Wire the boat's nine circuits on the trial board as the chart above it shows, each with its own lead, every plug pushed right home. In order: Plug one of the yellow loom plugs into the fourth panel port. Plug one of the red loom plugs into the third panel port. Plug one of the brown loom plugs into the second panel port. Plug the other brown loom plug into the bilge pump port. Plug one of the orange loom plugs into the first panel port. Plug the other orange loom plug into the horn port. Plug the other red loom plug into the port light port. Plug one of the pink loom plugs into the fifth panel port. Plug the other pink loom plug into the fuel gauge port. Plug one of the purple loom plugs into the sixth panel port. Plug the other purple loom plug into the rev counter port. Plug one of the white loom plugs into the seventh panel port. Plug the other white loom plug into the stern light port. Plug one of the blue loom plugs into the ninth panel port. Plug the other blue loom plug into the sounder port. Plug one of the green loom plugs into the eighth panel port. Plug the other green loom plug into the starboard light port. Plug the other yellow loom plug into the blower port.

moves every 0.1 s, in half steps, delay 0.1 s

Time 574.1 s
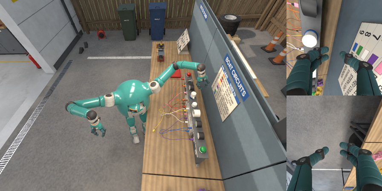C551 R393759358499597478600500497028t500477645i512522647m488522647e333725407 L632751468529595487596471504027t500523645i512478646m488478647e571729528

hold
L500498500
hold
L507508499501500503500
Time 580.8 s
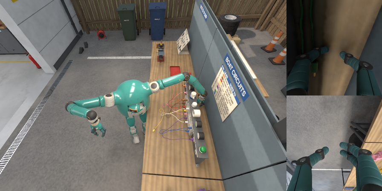C551 R393759358499598478600500497028t500477645i512522647m488522647e333725407 L645843472500600499600500500045t500523645i512478646m488442646e591737494

L494476489496502500500
L490482478491506500500
L486490468487506501500
L486498463485506500500
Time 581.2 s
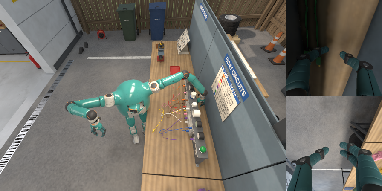C551 R393759358499598478600500497028t500477645i512522647m488522647e333725407 L643839468500600493600500497045t500523645i512478646m488442646e590735498

L485502465485506500500
L487500470488506501500
L493500482493504501500
hold
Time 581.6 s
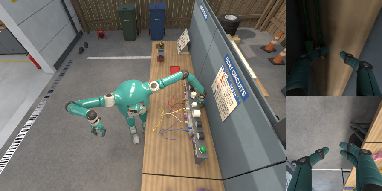C551 R393759358499598478600500497028t500477645i512522647m488522647e333725407 L641839461499599485600500493045t500523645i512478646m488442646e589735499

hold
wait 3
L501500503
hold
hold
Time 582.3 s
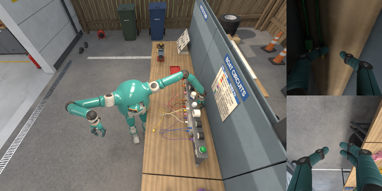C551 R393759358499598478600500497028t500477645i512522647m488522647e333725407 L641839461499599485600500493045t500523645i512478646m488442646e589735499

hold
Li500484501
Li500479502
Li500479502
Li500479500
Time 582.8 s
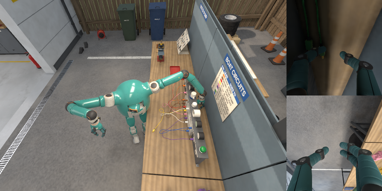C551 R393759358499598478600500497028t500477645i512522647m488522647e333725407 L641839461499599485600500493053t500523645i512463648m488442646e589735499

Li500482498
hold
hold
hold
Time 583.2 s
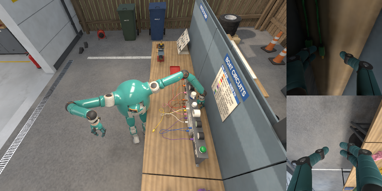C551 R393759358499598478600500497028t500477645i512522647m488522647e333725407 L641839461499599485600500493062t500523645i512444647m488442646e589735499

Li500499500
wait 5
L501498498
hold
L500500500
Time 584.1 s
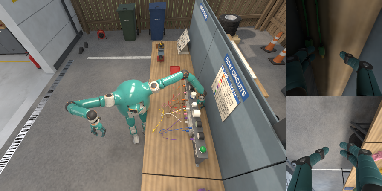C551 R393759358499598478600500497028t500477645i512522647m488522647e333725407 L641839461499599485600500493063t500523645i512442646m488442646e589735499

hold
L500502500
L503506497
L508514497
L508518497500498500500
L507516499
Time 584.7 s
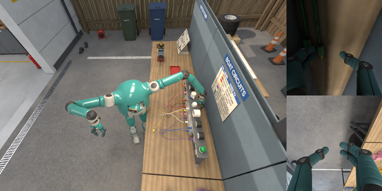C551 R393759358499598478600500497028t500477645i512522647m488522647e333725407 L642841461499599485600500493063t500523645i512442646m488442646e591736495

L507512499
L509508500
L507504499
hold
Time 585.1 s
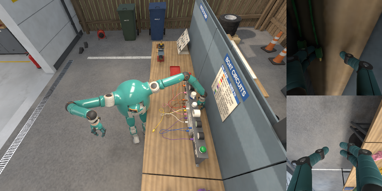C551 R393759358499598478600500497028t500477645i512522647m488522647e333725407 L644843461499599485600500494063t500523645i512442646m488442646e592737493

hold
hold
Li500517501m500519501
Li500521501m500521501
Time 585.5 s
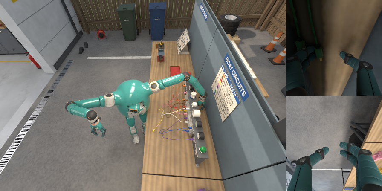C551 R393759358499598478600500497028t500477645i512522647m488522647e333725407 L644843460499599485600500494063t500523645i512443646m488443647e592737493

Li500521500m500521500
Li500518500m500518500
Li500517499m500516499
Li500515499m500513499
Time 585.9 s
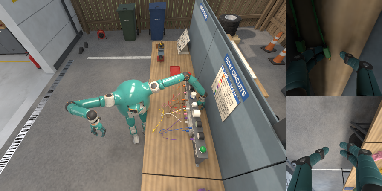C551 R393759358499598478600500497028t500477645i512522647m488522647e333725407 L644843460499599485600500494038t500523645i512468647m488469647e592737493

hold
Li500504500
hold
hold
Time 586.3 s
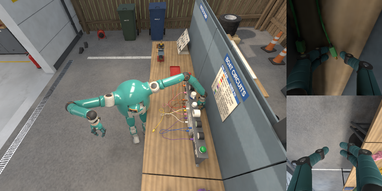C551 R393759358499598478600500497028t500477645i512522647m488522647e333725407 L644843460499599485600500494027t500523645i512479647m488478646e592737493

L498500504497484501500
L499498508497466503500
L497496512496454505500
L497498512493454506500
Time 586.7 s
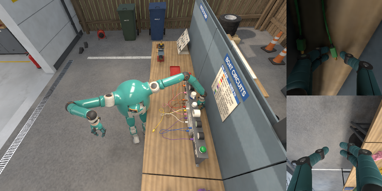C551 R393759358499598478600500497028t500477645i512522647m488522647e333725407 L644843462500599483599501510027t500523645i512479647m488479646e591736495

L499504508496468505500
L498510504499486502500
L500508500500496500500
hold
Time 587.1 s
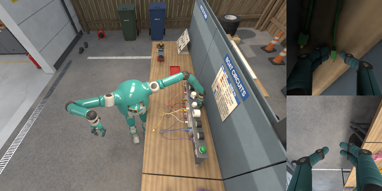C551 R393759358499598478600500497028t500477645i512522647m488522647e333725407 L643844463502598481595504530027t500523645i512479646m488479646e591736496

Li500499501
hold
Lt500497500i500503500m500504500
L500504500t500496500i500504500
Lt500496500m500504500
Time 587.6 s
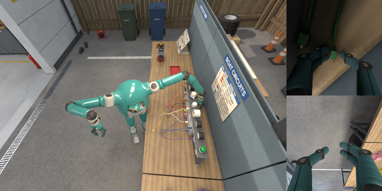C551 R393759358499598478600500497028t500477645i512522647m488522647e333725407 L643844463502598481595504530023t500521645i512479646m488481646e591736496

L500504500t500496500i500504500m500504500
Lt500496500i500504500m500504500
Lt500496500i500504500m500504500
Lt500496500i500499500m500505500
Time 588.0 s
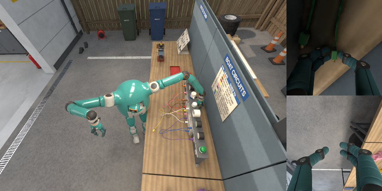C551 R393759358499598478600500497028t500477645i512522647m488522647e333725407 L643844463501598481595505530016t500516645i512481646m488485646e591736496

Lt500496500m500505500
Lt500496498i500504499m500504498
Lt500486493i500514496m500512495
Lt500476487i500523492m500519490
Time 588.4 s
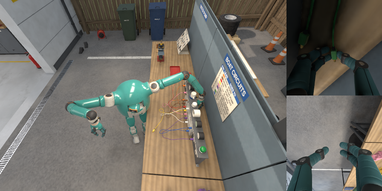C551 R393759358499598478600500497028t500477645i512522647m488522647e333725407 L643844463502598481595504530011t500513644i512483645m488487646e591736496

Lt500475486i500520492m500522489
Lm500522489
hold
hold
hold
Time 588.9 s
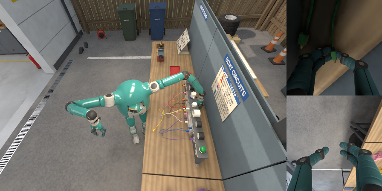C551 R393759358499598478600500497028t500477645i512522647m488522647e333725407 L643844463502598481595504530008t500512644i512485645m488488646e591736496

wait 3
L502500501
L502496501
L500480500t500478488i500517493m500521490
L498460499t500484492i500512496m500516493
L500434500
L503410497
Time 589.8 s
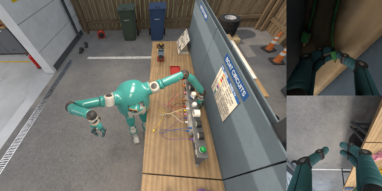C551 R393759358499598478600500497028t500477645i512522647m488522647e333725407 L643838463502598481595504530009t500512644i512485645m488487646e588733502

L507392499t500482491i500514495m500517492
L509384500500500500500t500480490i500516494m500520491
L506380501500500496500t500477488i500518493m500522490
L504378500500500491500t500476487i500519492m500523489
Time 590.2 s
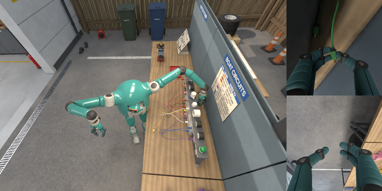C551 R393759358499598478600500497028t500477645i512522647m488522647e333725407 L645814463503598481595503530009t500512644i512485645m488488646e582729512

L503378499499502488500
L500378500499502488500
L493380501498500486500
L485380500497500481500
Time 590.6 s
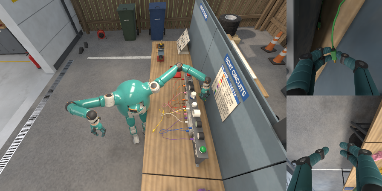C551 R393759358499598478600500497028t500477645i512522647m488522647e333725407 L645787463512597480595495530008t500512644i512485645m488488646e576724520

L482380496497502477500e469490535
L482376492495502472500t500478488i500517493m500521490
L485374480489504465500t500477488
L487376470486508459500t500476487i500519492m500522489
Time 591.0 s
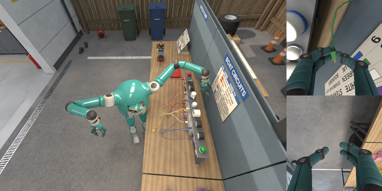C551 R393759358499598478600500497028t500477645i512522647m488522647e333725407 L642760461531592476593477529008t500512644i512485645m488488646e569722526

L490376463483510455500t500478489i500517494m500521490
L490376463482510452500t500484493i500512496m500516493e486504518
L491380461482510452500t500481490i500514494m500518491e502518510
L493378462482512452500t500482491i500514495m500518492e514526502
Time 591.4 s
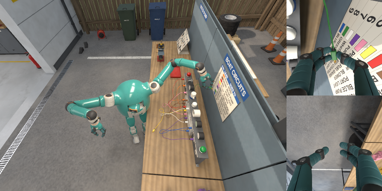C551 R393759358499598478600500497028t500477645i512522647m488522647e333725407 L640733453557573463582450528009t500512644i512485646m488488646e566723530

L493376462482510452500i500513495m500517492e516518494
L493376462482510452500
L493378462481508454500
L493378462481508454500t500479490i500515494m500519491
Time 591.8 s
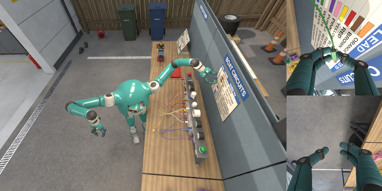C551 R393759358499598478600500497028t500477645i512522647m488522647e333725407 L639705445575544450562428530009t500512644i512485646m488488646e569725528

L494378460480508456500t500477487i500518492m500521489
L494378460477508457500t500476487i500519492m500522489e526498466
L494378460476506461500e532500457
L491376461476506461500e534496449
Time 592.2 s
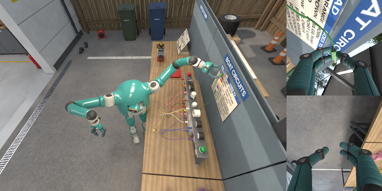C551 R393759358499598478600500497028t500477645i512522647m488522647e333725407 L638678436580510442539417539008t500512644i512485646m488488646e575724520

L493374462475506463500e536496439
L494378460474506464500e540498426
L495378458473504466500e541500409
L495376458472504465500
